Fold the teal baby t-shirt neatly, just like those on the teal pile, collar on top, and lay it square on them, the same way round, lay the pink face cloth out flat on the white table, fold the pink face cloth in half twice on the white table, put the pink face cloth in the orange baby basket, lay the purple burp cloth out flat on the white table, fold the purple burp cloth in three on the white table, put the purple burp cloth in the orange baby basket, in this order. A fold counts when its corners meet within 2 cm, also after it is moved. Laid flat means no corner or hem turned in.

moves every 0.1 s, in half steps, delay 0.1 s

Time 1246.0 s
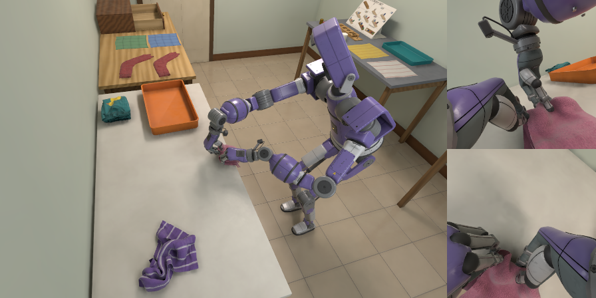C546 R512749486550586515418552476002t508530624i521545624m509550626r488546621e567697532 L519746474449580530586550513000t514454623i522450625m504454625r487453622e625726418

R494502498499500502500 L487504491
R494502498 L487504494
R494502498 L489504495
R494502498 L489504495
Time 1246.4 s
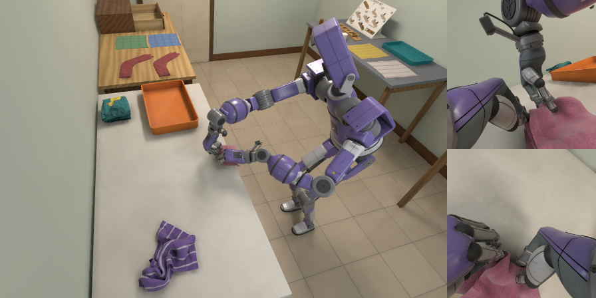C546 R511749486549586514418551475002t508530624i521545624m509550626r488546621e567695531 L516747472449580530586550513000t514454623i522450625m504454625r487453622e624726419

R495502497 L490504493
R497502498499500502500 L492502495
L495502497
R499502502
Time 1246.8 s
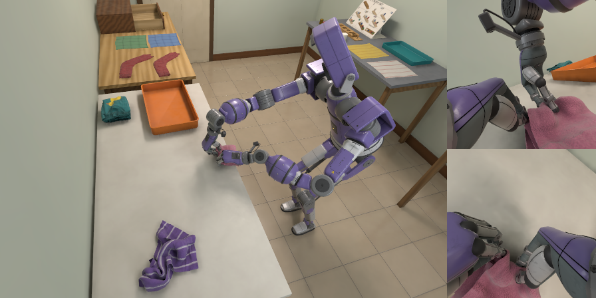C546 R510749485549586514417551475002t508530624i521545624m509550626r488546621e567694529 L514748471449580530586550513000t514454623i522450625m504454625r487453622e623725419

hold
hold
hold
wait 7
L501492498
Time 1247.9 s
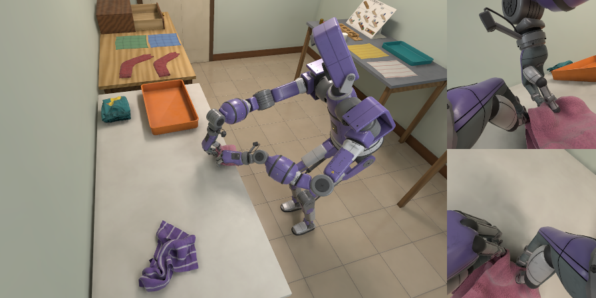C546 R510750485548586514417550475002t508530624i521545624m509550626r488546621e567694529 L514748471449580530586550513000t514454623i522450625m504454625r487453622e623725419

L505482496
L507472493
L513466492
L517470489
